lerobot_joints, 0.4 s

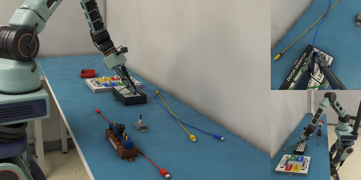R joints -33 43 4 102 125 -48 -49, 536 166 71, 36 -45 -82, -79 -62 -1, 10. Torso joints 396. Base. Camera -88 -997 479, 46 84 -30, 88 -48 2
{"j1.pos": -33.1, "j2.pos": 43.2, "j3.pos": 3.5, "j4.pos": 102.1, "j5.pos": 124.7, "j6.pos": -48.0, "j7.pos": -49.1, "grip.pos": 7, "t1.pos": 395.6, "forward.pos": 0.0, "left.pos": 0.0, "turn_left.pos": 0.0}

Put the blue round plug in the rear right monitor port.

{"j1.pos": -32.9, "j2.pos": 43.1, "j3.pos": 3.7, "j4.pos": 102.2, "j5.pos": 124.7, "j6.pos": -47.9, "j7.pos": -49.3, "grip.pos": 20, "t1.pos": 396.1, "forward.pos": -0.1, "left.pos": -0.1, "turn_left.pos": 0.0}
